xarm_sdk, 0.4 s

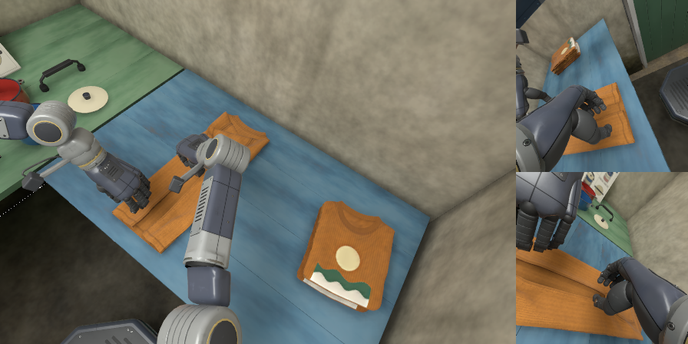R 623 89 881, 8 7 -99, 18 98 9, 24, tips 16 30 123, 21 68 125, 4 71 125, -13 72 122, -28 74 109. L 451 146 870, -2 7 -100, -24 97 8, 31, tips 15 -26 124, 21 -71 125, 4 -72 125, -12 -72 121, -28 -74 109. Base. Camera 354 -238 1531, 48 25 -84, 60 -79 11
right.set_servo_cartesian([623.0, 89.4, 881.0, 175.1, 3.8, 169.3])
right.set_gripper_position(216)
right.move_thumb(15.9, 29.9, 123.1)
right.move_index(20.9, 68.1, 124.6)
right.move_middle(3.6, 70.6, 124.7)
right.move_ring(-12.6, 72.0, 121.6)
right.move_little(-27.6, 74.1, 109.4)
left.set_servo_cartesian([450.5, 146.0, 870.4, 175.5, -0.3, -165.9])
left.set_gripper_position(271)
left.move_thumb(15.3, -25.7, 123.9)
left.move_index(21.0, -70.9, 125.2)
left.move_middle(4.1, -71.8, 125.0)
left.move_ring(-12.4, -72.1, 121.5)
left.move_little(-27.9, -74.2, 109.2)
base.move(0.0, 0.0, 0.0)

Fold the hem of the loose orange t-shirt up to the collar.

right.set_servo_cartesian([592.1, 70.8, 882.2, 176.7, 1.3, 160.6])
right.set_gripper_position(300)
right.move_thumb(14.8, 22.6, 124.2)
right.move_index(20.9, 71.3, 125.3)
right.move_middle(3.6, 71.7, 125.8)
right.move_ring(-12.6, 71.9, 121.7)
right.move_little(-27.5, 73.9, 109.4)
left.set_servo_cartesian([449.5, 154.7, 866.8, 177.0, -1.0, -157.5])
left.set_gripper_position(298)
left.move_thumb(15.2, -22.6, 124.1)
left.move_index(21.0, -71.1, 125.2)
left.move_middle(4.1, -71.5, 125.0)
left.move_ring(-12.4, -72.0, 121.5)
left.move_little(-27.9, -74.0, 109.2)
base.move(0.1, 0.2, 0.0)
